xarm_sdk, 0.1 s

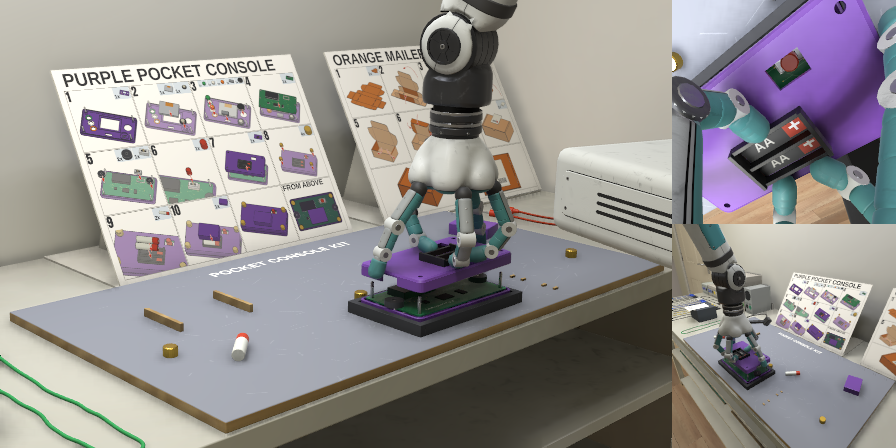R 383 180 75, 0 0 -100, -96 -29 0, 39, tips 0 -29 132, 94 -31 143, 16 22 132, -15 22 133, -92 -30 144. Base. Camera -617 859 424, 86 -45 -25, -46 -89 2
arm.set_servo_cartesian([383.4, 179.6, 75.4, 179.8, -0.2, -73.3])
arm.set_gripper_position(210)
arm.move_thumb(0.0, -29.1, 131.9)
arm.move_index(94.1, -30.9, 143.2)
arm.move_middle(15.9, 21.7, 132.2)
arm.move_ring(-15.3, 21.8, 132.5)
arm.move_little(-92.4, -29.8, 143.6)
base.move(0.0, 0.0, 0.0)

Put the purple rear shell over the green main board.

arm.set_servo_cartesian([382.4, 179.8, 74.6, 180.0, 0.9, -73.8])
arm.set_gripper_position(130)
arm.move_thumb(0.0, -24.3, 129.5)
arm.move_index(92.3, -30.4, 144.2)
arm.move_middle(14.7, 16.9, 130.2)
arm.move_ring(-13.7, 17.2, 130.3)
arm.move_little(-89.2, -28.7, 145.3)
base.move(-0.1, 0.1, 0.0)
